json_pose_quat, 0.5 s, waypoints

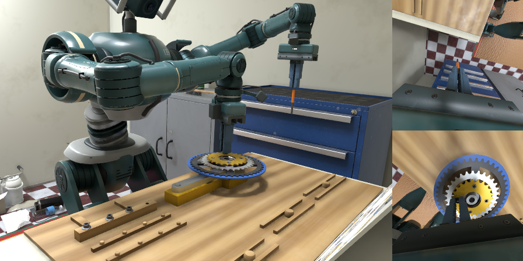R 391 21 84, 0 0 -100, 87 -50 0, 9. L 408 346 233, 0 0 -100, -100 -3 0, 4. Base. Camera 875 -647 321, -64 73 -23, 75 67 4
{"right": {"position": [0.391, 0.021, 0.084], "rotation": [0.000, 0.865, 0.501, 0.000], "gripper": 0.009}, "left": {"position": [0.408, 0.346, 0.233], "rotation": [0.002, 0.716, -0.698, 0.000], "gripper": 0.004}, "base": [0.000, 0.000, 0.000]}

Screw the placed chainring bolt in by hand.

{"right": {"position": [0.392, 0.021, 0.084], "rotation": [0.001, 0.997, -0.081, 0.000], "gripper": 0.007}, "left": {"gripper": 0.000}}
